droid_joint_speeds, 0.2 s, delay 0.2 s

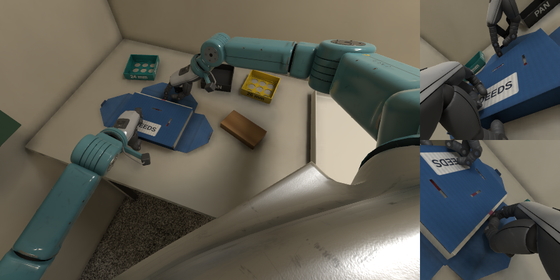R joints 65 39 -74 76 79 -43 -20, 576 -185 20, 0 0 -100, 66 75 1, 0, tips 32 78 95, 29 110 122, 5 40 64. L joints 35 15 -53 97 6 -54 31, 518 -9 22, 24 -13 -96, -84 47 -28, 30, tips 16 -16 107, 16 -78 107, 6 -44 74. Torso joints 307. Base. Head -29 60. Camera 126 -33 546, 44 -25 -87, -49 -87 0

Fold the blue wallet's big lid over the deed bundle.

[0.13, 0.09, 0.06, -0.03, -0.02, -0.17, 0.35, 1.00, 0.000, 0.000, 0.000, 0.000, 0.000, 0.000, 0.000, 0.000, 0.000, 0.03, -0.04, 0.00, -0.05, 0.01, 0.00, -0.01, 0.69, 0.000, 0.000, 0.000, 0.000, 0.000, 0.000, 0.000, 0.000, 0.000, 0.000, 0.000, 0.000, 0.00, 0.00, 0.00]
